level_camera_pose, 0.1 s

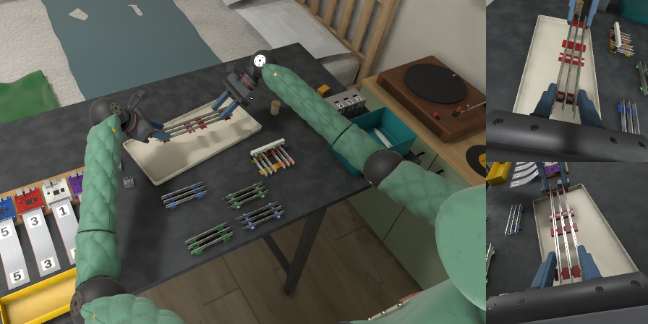R -10 953 1028, -64 66 -39, -52 0 86, 38. L -180 954 925, 63 67 39, 52 0 -85, 38. Camera 1058, 5 76 65, 100 -7 0
R498738507436566461448500586038 L455739481563567539552500415038

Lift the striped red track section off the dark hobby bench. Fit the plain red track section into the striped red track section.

R498746507436566461448500586000 L455746481563567539552500415028
